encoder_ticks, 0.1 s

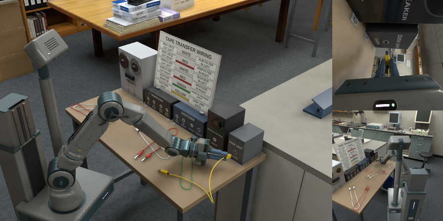R joints -35 32 2 108 -149 48 62, 670 340 61, 97 23 -10, 7 15 99, 13. Torso joints 293. Base. Camera 976 -922 1086, -36 77 -53, 91 41 -1
1654,2409,2071,3274,357,2595,2753,13,293,0,0,2048

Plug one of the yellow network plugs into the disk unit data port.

1653,2412,2071,3269,360,2593,2749,0,293,0,0,2048
